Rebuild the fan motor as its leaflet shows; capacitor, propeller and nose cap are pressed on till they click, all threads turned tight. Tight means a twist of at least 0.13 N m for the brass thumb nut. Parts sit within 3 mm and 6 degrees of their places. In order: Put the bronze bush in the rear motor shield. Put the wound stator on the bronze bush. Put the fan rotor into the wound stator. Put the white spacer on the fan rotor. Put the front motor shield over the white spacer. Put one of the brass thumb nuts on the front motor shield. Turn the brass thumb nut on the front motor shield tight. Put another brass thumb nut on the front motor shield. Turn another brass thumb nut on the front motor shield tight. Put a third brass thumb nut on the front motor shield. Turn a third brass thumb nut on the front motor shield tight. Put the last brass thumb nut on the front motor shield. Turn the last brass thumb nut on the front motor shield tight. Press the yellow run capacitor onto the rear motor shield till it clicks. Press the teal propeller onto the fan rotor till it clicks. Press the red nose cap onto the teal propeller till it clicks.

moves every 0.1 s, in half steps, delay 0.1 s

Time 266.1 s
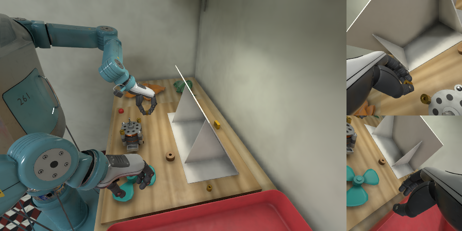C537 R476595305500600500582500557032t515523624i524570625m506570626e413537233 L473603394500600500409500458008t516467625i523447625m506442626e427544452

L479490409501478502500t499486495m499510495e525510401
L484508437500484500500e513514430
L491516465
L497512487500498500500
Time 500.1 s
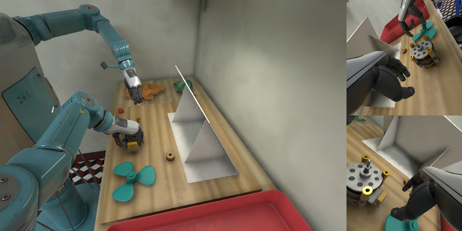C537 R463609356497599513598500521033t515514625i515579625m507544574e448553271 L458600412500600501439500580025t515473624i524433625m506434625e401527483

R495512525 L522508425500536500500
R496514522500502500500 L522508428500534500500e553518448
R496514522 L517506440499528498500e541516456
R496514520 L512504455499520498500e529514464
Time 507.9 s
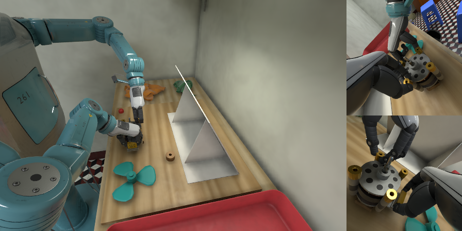C537 R461620365497599515599500517018t515524624i515568625m506545563e449562281 L465609390500600500472500596008t515465624i523443625m506443625e419537467

R500494500
R500490500
Rt503532489m500500499
hold
Lt500474489
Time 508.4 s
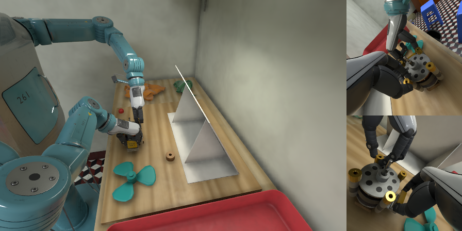C537 R462618365497599515598500517018t515524624i515568625m506545563e449561281 L465609390501600500472500596008t515465624i523443625m506443625e419537466

hold
hold
hold
R500498500
R500494500t503527491i504474491
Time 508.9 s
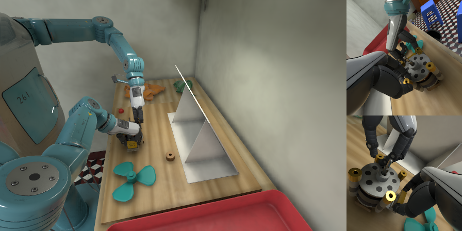C537 R461618365497599515598500517018t515524624i515568625m506545563e449561281 L465609390501600500472500596008t515465624i523443625m506443625e419537466

R500490500t502524493i503477493
R500488500t502522494i503479494
Rt502521495i504480495
R500496500t501519495i503481495
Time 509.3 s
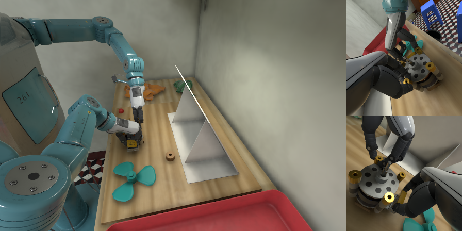C537 R461616365497599515599500517018t515524624i514569625m506545563e449560281 L465609390500600500472500596008t515465624i523443625m506443625e419537466

Ri503482495
Rt502518496
Rt502517496i502483495
hold
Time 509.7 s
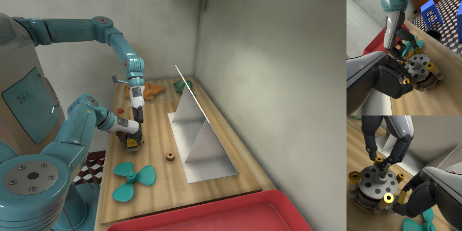C537 R461616365497599515599500517018t514524624i515569626m506545563e449560281 L465609390500600500472500596008t515465624i523443625m506443625e419537466

hold
hold
hold
R500502500
hold
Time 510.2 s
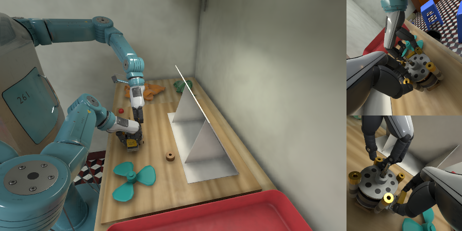C537 R461616365497599515599500517019t515523625i515568625m506545563e449560281 L465609390500600500472500596008t515465624i523443625m506443625e419537466

Lt499474489
hold
hold
R502502499507500499500
R502502496511500498500
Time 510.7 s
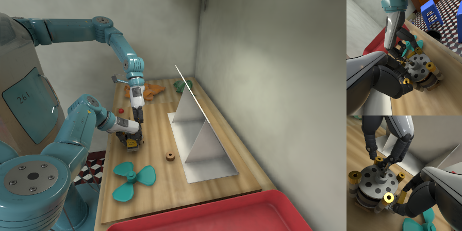C537 R461616365497599516598500517019t515523625i515568625m506545563e449560281 L465609390500600500472500596008t515465624i523443625m506443625e419537466

R500504494517498496500
R500504494520498496500e483504465
R499504496519498497500t501517496i502484496
R500502497513500497500
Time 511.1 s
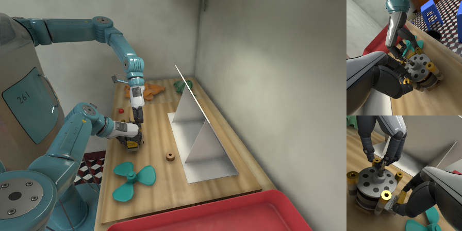C537 R462617364499596528598495518019t515523625i515568625m506545563e446562274 L465609390501600500472500596008t515465624i523443625m506443625e419537466

R500504497507500499500
Ri503484496
R502504499
R500504500
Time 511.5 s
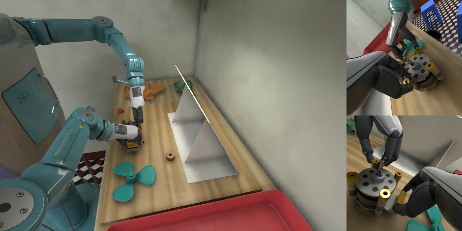C537 R462617364500595533598494518019t515523624i515569626m506545563e444562271 L465609390501600500472500596008t515465624i523443625m506443625e419537466

R499504498
R497502497
hold
R499502496
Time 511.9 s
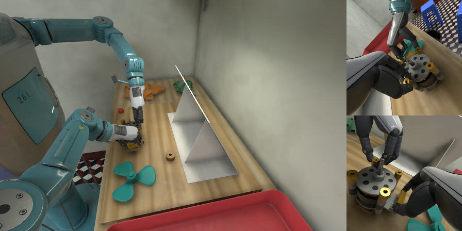C537 R461618363500595533598494518019t514523624i516569626m506545563e444563271 L465609390501600500472500596008t515465624i523443625m506443625e419537466

R500502497498500504500
R502502499498500510500
R504502502495498512500
R505502503491498511500
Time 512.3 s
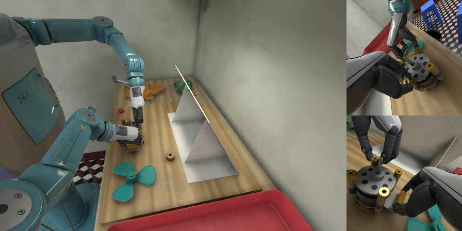C537 R461618363496595532598498518018t515524624i515569626m506545563e444562271 L465609390501600500472500596008t515465624i523443625m506443625e419537466

R501502507487500503500
R499504508483500499500
R499504508483500496500
R500502506486500496500
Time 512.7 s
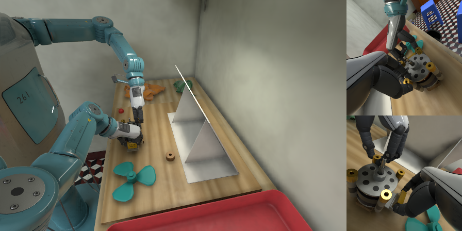C537 R462619364494597522598502518018t515524624i515569626m506545563e447561275 L465609390501600500472500596008t515465624i523443625m506443625e419537466

R500502503492500499500
hold
hold
Rt502519495i502480494
Rt504529491i504472489m500500501
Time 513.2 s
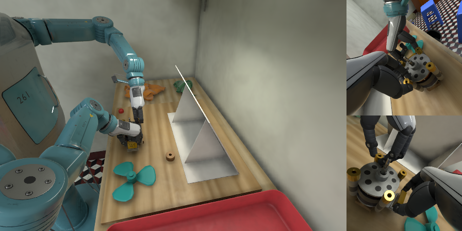C537 R462619364494598517598502518018t515524624i515569626m506545563e449560279 L465609390501600500472500596008t515465624i523443625m506443625e419537466

Rt504531490i505470488 L498504501
Ri505470488 L498508501
R500508500t503532489 L500510500t498474489
R500512506i495471488m500500499e501502504 L500512500e505500496
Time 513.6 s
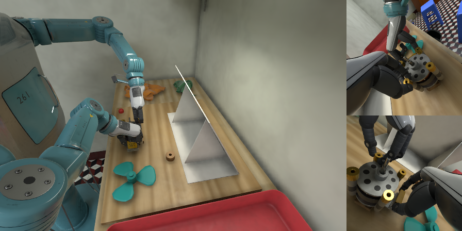C537 R462619364495599516598502518018t519523625i525567626m506545563e449560279 L465609390501600500472500596008t515466624i523443625m506443625e419537467

R498516507e501502504
R500522503 L498514501
R502528493t505533489i502472489
R502532490t504533489i504472489
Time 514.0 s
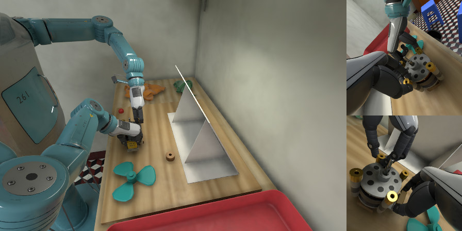C537 R461619366495598518598502519018t514523625i516567625m506545563e449560280 L465609390501600500471501596008t514466624i523443625m506443624e419536466

R501532492
R501530492
hold
R500530494
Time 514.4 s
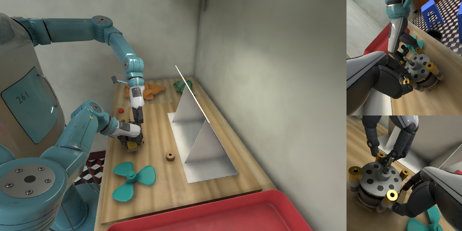C537 R462620365495598518598501519019t516522625i518566625m506545562e448561280 L465609390501600500471501596008t514466624i523443625m506443624e419536466

hold
R500528494
R500520494 L500510503
R500514494 L500506503
R500510494 L500504500
R500506494 L500502500
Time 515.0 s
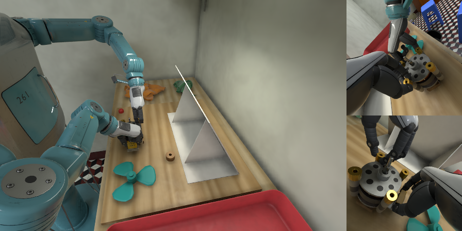C537 R462620365495598518598502519019t516522625i519566625m506545562e449561280 L465609390501600500471500596008t514466624i523443625m506443625e419536466

hold
hold
R499502496t502531490i501474490
R499496496t501528491i500476492
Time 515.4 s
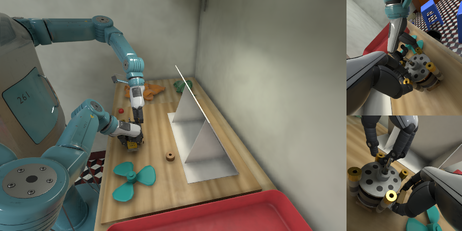C537 R462620365495598517598502518019t516522625i519567625m506545562e449561280 L465609390501600500471500596008t514466624i523443625m506443625e419536466

R500494497t501526493i500478493
R500490497t502524493i502479493 L498502501
R502482496t502522494
R502474496t502521495i504480494
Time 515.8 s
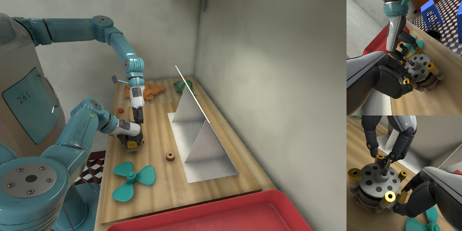C537 R462618365494598517598503519018t515523624i515568625m506545562e449560279 L465609390501600500472500596008t514466624i523443625m506443625e419536466

R500470497t501520495i503480494e507480499
R499472498
R502484499i502481494
Rt502520495
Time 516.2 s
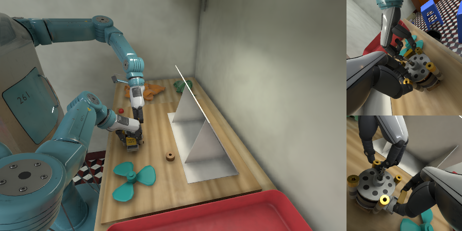C537 R462613364495598517598502518019t514523625i516568625m506545562e450557279 L465609390501600500471500596008t514466624i523443625m506443625e419536466

Rt502519495
hold
hold
R499504498507500499500
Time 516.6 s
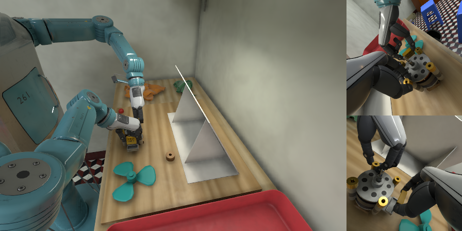C537 R462612364494598517598502518019t514523624i516568625m506545562e450556279 L465609390501600500471500596008t514466624i523443625m506443625e419536466

R499508498517500498500
R500512497526502496500
R500514497531502496500
R499516496534500497500
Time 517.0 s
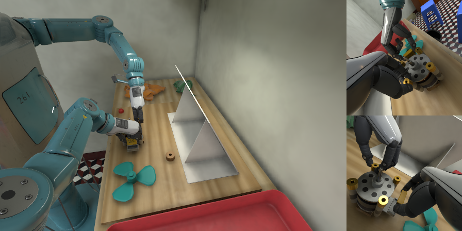C537 R462614364497594533598497518019t514523624i516568625m506545562e445560271 L465609390501600500471500596008t514465624i523443625m506443625e419536466

R499516496534498497500
R499514496529498496500
R499512496524500497500e474512473
R499512498516500500500
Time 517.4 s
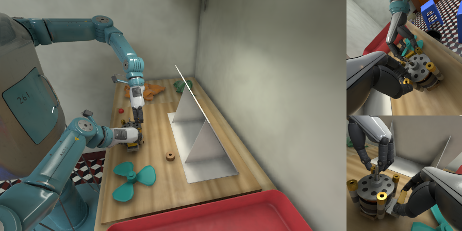C537 R462616364498586551598492518019t514523624i516568625m506545562e439564264 L465609390501600500471500596008t514465624i523443625m506443625e419536466

R499514498
R500510500
R500506500
R501504502
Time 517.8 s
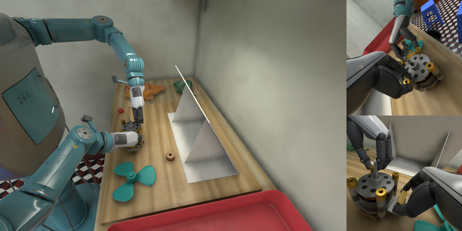C537 R462618364498584555598491517019t514523624i516568625m506545562e437565262 L465609390501600500471500596008t514465624i523443625m506443625e419536466

hold
R499502498
R497502497
R496504495
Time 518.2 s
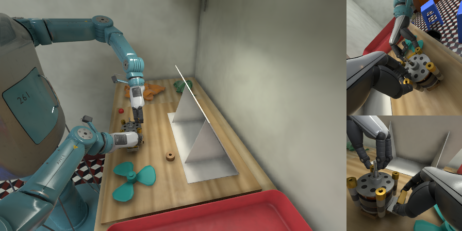C537 R462619364498584555598491517019t514523624i516568625m506545562e437565262 L465609390501600500471500596008t514465624i523443625m506443625e419536466

hold
R499504498500500506500
R502504499498498510500
R503504500494498511500
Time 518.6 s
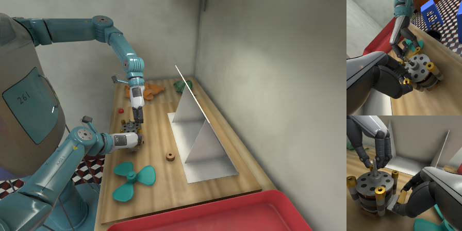C537 R461619363496584555598494517018t514523624i516568625m506545562e436565261 L465609390501600500471500596008t514465624i523443625m506443625e419536466

R503504503489500509500
R502504506486500505500t501518496
R501504507484500500500
R498504507485500498500
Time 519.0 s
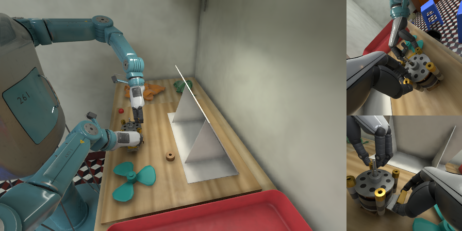C537 R462619364491587548598500518019t515523624i516568625m506545562e440563264 L465609390501600500471500596008t514465624i523443625m506443625e419536466

R498502504486500496500
R500502503490500498500
hold
hold
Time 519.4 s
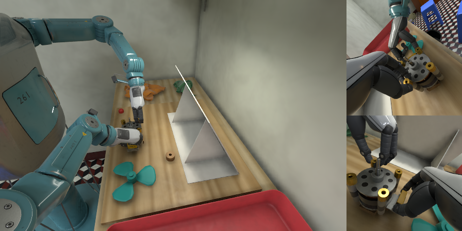C537 R462620364493591541598500518019t514523625i516568625m506545562e442563268 L465609390501600500471500596008t514465624i523443625m506443625e419536466

R500498500
R500494500
R500494500509500498500
R500496500516498497500
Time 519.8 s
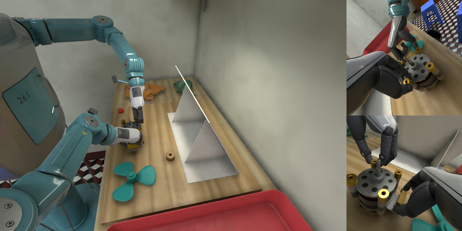C537 R462619364493591541598499518019t514523625i516568625m506545562e442562268 L465609390501600500471500596008t514465624i523443625m506443625e419536466

R500500497526498496500e475506469
R502500496530496495500
R502502496526496496500
R500500497519498497500
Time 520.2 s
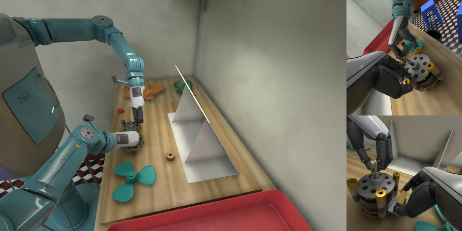C537 R462618364494582557598493520019t514523625i516568625m506545562e438564262 L465609390501600500471500596008t514465624i523443625m506443625e419536466

R500500500511500498500
hold
R500500500
hold
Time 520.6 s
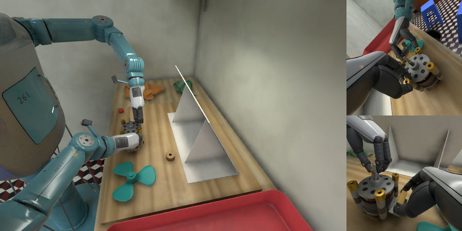C537 R462618364495578562598491519019t514523625i516568625m506545562e434566259 L465609390501600500471500596008t514465624i523443625m506443625e419536466

hold
R500502500
R500504500
hold
R500504500
R499504498
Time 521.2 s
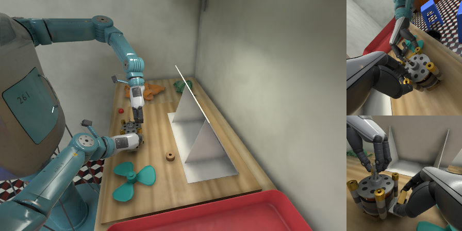C537 R462619364495578563598491519019t514523625i516568625m506545562e434566259 L465609390501600500471500596008t514465624i523443625m506443625e419536466

R497504497
R497504497
R496504495
R497506497498498507500
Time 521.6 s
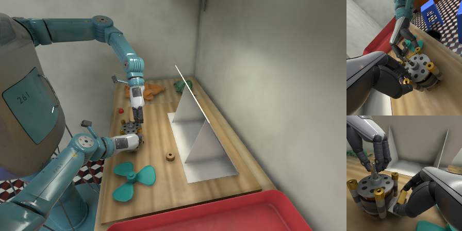C537 R462619364495578563598490519019t514523625i516568625m506545562e434566259 L465609390501600500471500596008t514465624i523443625m506443625e419536466

R502506499496498511500
R504506502494500511500
R503504503491500508500
R501504507486500505500
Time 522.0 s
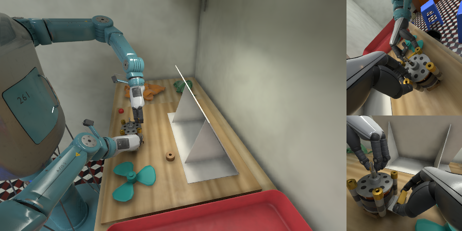C537 R462619364490579561598497520019t514523625i516568625m506545562e435564259 L465609390501600500471500596008t514465624i523443625m506443625e419536466

R499504508482500500500
R499506508483500499500
R500508506485500498500
hold
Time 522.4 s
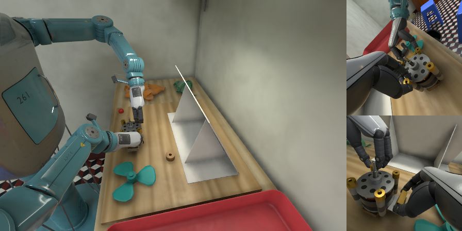C537 R462619364489585552598500520019t514522625i516567625m506545562e439562263 L465609390501600500471500596008t514465624i523443625m506443625e419536466

hold
hold
R498498501
R503490500
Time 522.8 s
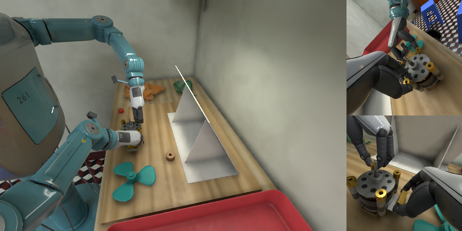C537 R462619364490587549598500520019t514522625i516567625m506545562e440562264 L465609390501600500471500596008t514465624i523443625m506443625e419536466

R517482496e507478496
R534480487498500501500
R550490481
R560502477497500500500
